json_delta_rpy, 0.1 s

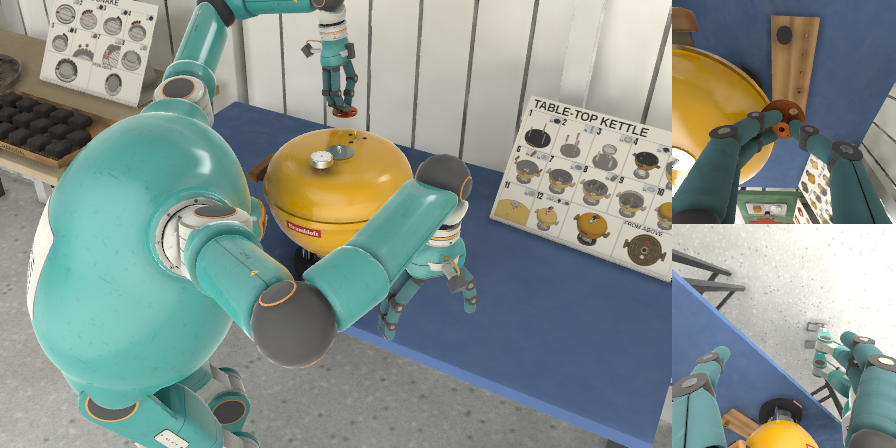R 370 -368 254, -1 0 -100, -100 -9 1, 122, tips 0 -70 146, 12 69 146, -12 69 147. L 426 284 298, 12 -12 -99, 73 68 0, 8, tips 0 13 145, 12 -10 146, -12 -13 146. Base. Camera 21 -1119 987, 22 79 -57, 96 -27 -1

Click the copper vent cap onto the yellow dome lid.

{"left": {"position": {"x": 3.2, "y": -23.6, "z": 9.4}, "rotation": {"roll": -0.1, "pitch": -0.1, "yaw": 2.0}, "grip": 0.00}}
